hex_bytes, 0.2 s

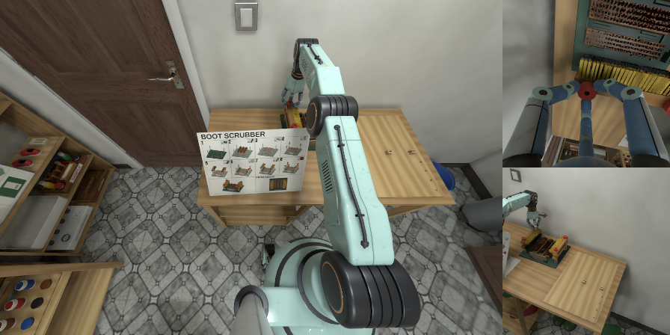R 197 593 692, -1 100 9, -29 8 -95, 25, tips 0 -20 147, 19 10 146, -18 10 147. Base. Head 0 62. Camera 741, 0 88 47, 100 0 0

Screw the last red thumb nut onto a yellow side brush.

80080080081B7FBCF8ECA8007F37FF80E80980C800800800800800800800800
